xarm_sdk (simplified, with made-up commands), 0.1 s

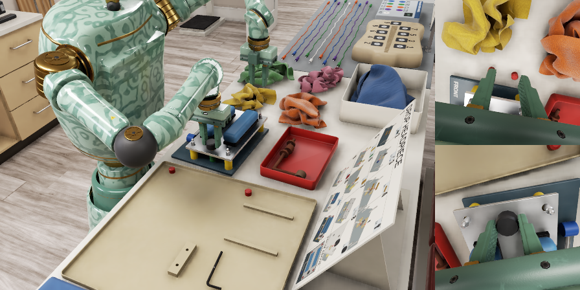R 412 -53 80, 0 0 -100, -100 1 0, 31. L 434 258 129, -1 1 -100, 100 -6 -1, 34. Base. Camera 881 -894 737, -39 72 -57, 90 44 -6
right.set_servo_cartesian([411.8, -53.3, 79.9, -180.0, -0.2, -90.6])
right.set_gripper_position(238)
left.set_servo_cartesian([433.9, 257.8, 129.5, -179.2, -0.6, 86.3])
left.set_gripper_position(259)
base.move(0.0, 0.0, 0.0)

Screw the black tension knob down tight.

right.set_servo_cartesian([411.8, -54.1, 79.4, -179.9, -0.2, -90.1])
right.set_gripper_position(354)
left.set_servo_cartesian([434.1, 257.5, 129.6, -179.2, -0.6, 86.3])
base.move(0.0, 0.2, 0.0)
